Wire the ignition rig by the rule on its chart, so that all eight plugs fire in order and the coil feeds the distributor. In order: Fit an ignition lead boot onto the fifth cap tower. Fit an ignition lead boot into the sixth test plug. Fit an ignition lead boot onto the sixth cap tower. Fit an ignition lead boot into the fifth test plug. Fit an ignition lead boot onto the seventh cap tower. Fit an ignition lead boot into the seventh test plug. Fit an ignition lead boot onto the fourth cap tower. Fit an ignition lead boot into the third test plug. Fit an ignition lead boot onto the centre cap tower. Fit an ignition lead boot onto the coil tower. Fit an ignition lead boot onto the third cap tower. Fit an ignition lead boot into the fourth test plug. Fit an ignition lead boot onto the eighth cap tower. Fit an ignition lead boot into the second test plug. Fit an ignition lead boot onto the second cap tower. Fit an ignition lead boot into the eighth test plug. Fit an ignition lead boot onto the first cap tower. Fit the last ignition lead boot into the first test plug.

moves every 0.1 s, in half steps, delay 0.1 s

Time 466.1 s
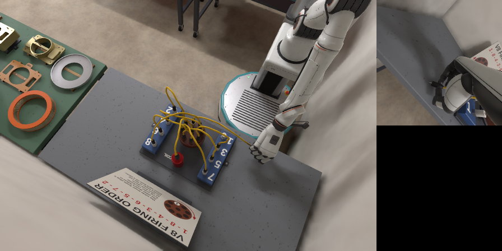C569 R589779330477597509468501405000t525550653i526582656m509561601r486557590l470555582e624626408

Rt502514495i503485493m500500495r500500496l501501496
Rr499500496
Ri502485492m500500496r499501496l500501497
Rt501513495i502484491m500500496r500501496l500501497
hold
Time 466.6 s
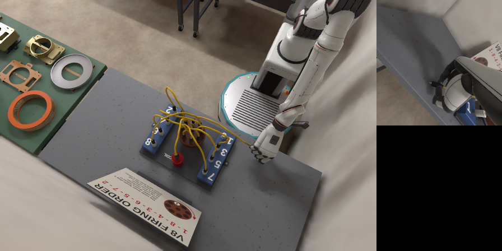C569 R589779330477597509468501405000t525551653i526582657m509561594r486558584l470557576e624626408

Rm500501496r500501497l500501497
R499492501
R494480503
R489466506500500503500m500502499r499502499l500501499
R483450509500498506500
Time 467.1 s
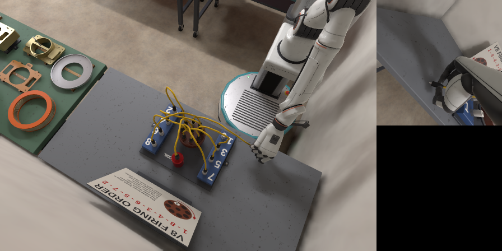C569 R588775331476597509468501405000t525551653i526582657m509563590r486559581l469559573e625624410

R474432511502494513500
R460416517505486524500r500502499
R450412525506480532500
R439412531506478538500
R428424540509478541500
